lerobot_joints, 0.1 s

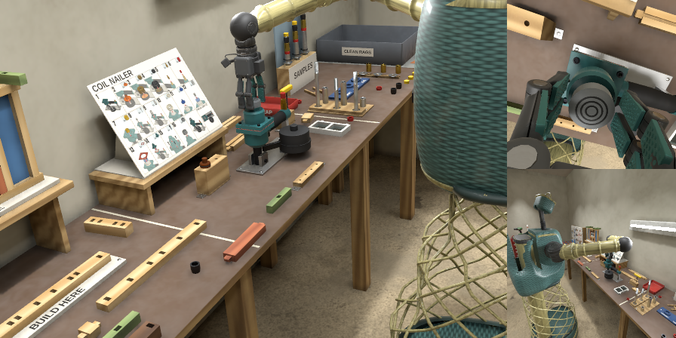R joints 103 47 74 107 98 82 67, 720 -190 226, -1 0 -100, -14 -99 0, 62. Torso joints 654. Base. Camera 13 1521 845, 35 -84 -42, -93 -35 -9
{"j1.pos": 103.4, "j2.pos": 46.9, "j3.pos": 74.5, "j4.pos": 107.2, "j5.pos": 97.6, "j6.pos": 82.0, "j7.pos": 66.6, "grip.pos": 56, "t1.pos": 653.8, "forward.pos": 0.0, "left.pos": 0.0, "turn_left.pos": 0.0}

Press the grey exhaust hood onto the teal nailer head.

{"j1.pos": 103.5, "j2.pos": 47.1, "j3.pos": 74.4, "j4.pos": 107.3, "j5.pos": 97.6, "j6.pos": 82.0, "j7.pos": 66.5, "grip.pos": 56, "t1.pos": 653.8, "forward.pos": 0.0, "left.pos": 0.0, "turn_left.pos": 0.0}
